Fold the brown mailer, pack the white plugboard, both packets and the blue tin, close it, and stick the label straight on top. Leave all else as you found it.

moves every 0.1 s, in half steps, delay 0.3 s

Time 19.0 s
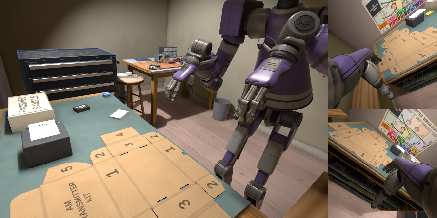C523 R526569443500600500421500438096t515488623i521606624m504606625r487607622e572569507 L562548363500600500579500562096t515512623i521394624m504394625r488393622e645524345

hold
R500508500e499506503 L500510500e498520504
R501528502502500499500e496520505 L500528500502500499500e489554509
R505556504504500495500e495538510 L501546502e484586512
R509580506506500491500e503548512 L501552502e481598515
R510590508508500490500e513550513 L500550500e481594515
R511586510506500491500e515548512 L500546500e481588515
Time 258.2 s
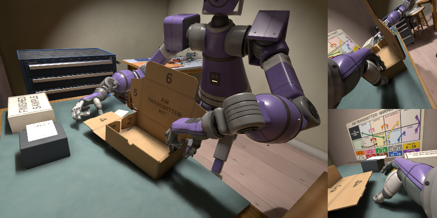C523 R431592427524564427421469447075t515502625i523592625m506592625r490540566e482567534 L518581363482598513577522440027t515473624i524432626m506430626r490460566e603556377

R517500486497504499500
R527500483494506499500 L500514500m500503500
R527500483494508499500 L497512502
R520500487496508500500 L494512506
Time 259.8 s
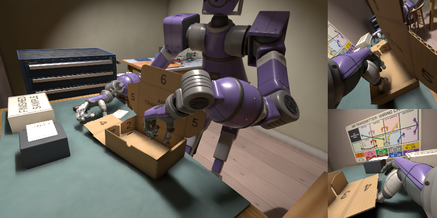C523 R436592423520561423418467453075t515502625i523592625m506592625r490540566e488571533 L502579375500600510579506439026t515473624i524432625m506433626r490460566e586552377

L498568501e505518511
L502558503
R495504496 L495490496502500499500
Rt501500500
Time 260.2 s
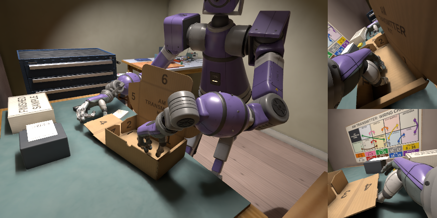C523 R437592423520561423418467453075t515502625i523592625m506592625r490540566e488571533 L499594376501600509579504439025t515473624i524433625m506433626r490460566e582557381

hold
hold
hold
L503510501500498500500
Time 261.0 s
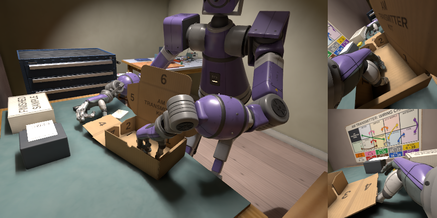C523 R436592423520561423418467453075t515502625i523592625m506592625r490540566e487571533 L498595376502600509580504440025t515474624i524433625m506433626r490460566e582557380

L502520499
Rt500499500
L501520502
Rt501499500 Lt499501500
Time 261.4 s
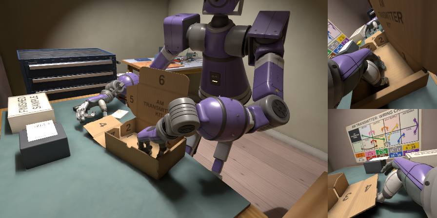C523 R436592423520561423418467453075t515502624i523592625m506592625r490540566e488571533 L499596376502600509581504441025t516473624i524433625m506433625r490460566e583557381

hold
R499500498502500496500t501502500i500497500m500497500 Lt499501501
R499496498510504479500t500508500i500492500m500492500 Lt499501501
R498494497517508460500t500511500i500488500m500488500
R498492497521508451500t500511500i500488500m500488500
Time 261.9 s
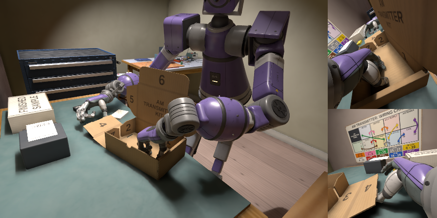C523 R436592423520561423418467453075t515502625i523592625m506592625r490540566e487571533 L499596376502600508581504441025t516474624i524433625m506433625r490460566e583557381

R504492495524502452500t501510500i500495500m500494500
R510488486523486462500t501503500i500495500m500495500
R518486476518466476500t501503500 Lt498502501
R523482473511452488500t501499500i500499500m501500500 Lm500499500
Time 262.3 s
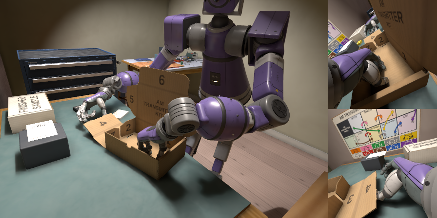C523 R437591423534562429411496454051t514513624i523579625m506579625r490540566e484572529 L499596376502600508581503441025t516473624i524433625m506433625r490460566e583557381

R527478471507446496500t501508499i500496499m500497499r500500499
R529476472499442503500t502517497i500492499m500492498r500500497
R529476474496442509500t502521496i499490499m500489498
R521480489490444518500t501496501i500502501m500502501r500500501 Lm500501500
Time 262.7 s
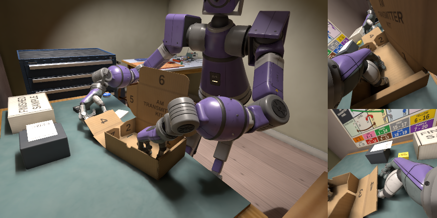C523 R441588420556562445423515438045t514516624i523576625m506576625r490540566e474566524 L499596376502600508581503441025t515473624i524433625m506433625r490460566e583557381

R514480503483448525500i501506501
R510482508478450528500i501508501
R507480507476448530500i501505500
R507480503478448528500 Lt498503500
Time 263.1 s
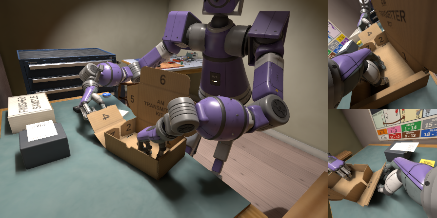C523 R448583417569567472457507410028t515528623i523571625m506571624r490540565e466562512 L499596376502600508581503441025t515473624i524433625m506432625r490460566e583557381

R507480500476450530500
R511482495471454528500i501500500
R515484490464456525500
R517484486461458525500i501499500 Lm500499500
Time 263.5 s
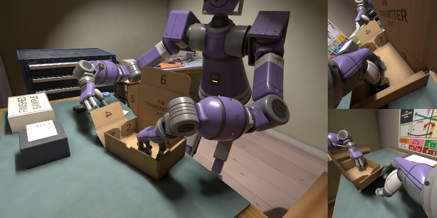C523 R449579419562577485494485401043t515519625i524577626m506575625r490540566e464560506 L499596376502600508581503441025t515473624i524433625m506433625r490460566e583557381

R518484484460458523500 Lt498502501
R522484479458460520500i500499500
R530486473455464515500 L502520499t499499500i500501500m500501500
R540490462450466508500 Lt500494499i500503499m500504499r500499498
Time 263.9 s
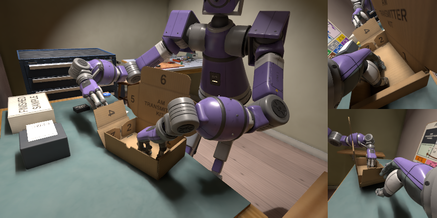C523 R452576417551584481529463412042t515518625i524576625m506575625r490540566e464561500 L499596376502600508581503441026t515474624i524433625m506433625r490460566e583557381

R549494454451468501500 Lt500493499i499504499r500500497
R555504446460474497500 Lt500494499
R559514443471482499500i499499500 Li500501500r500500497
R542534459489490505500 Lt499503501i501496501m500496501r500500503
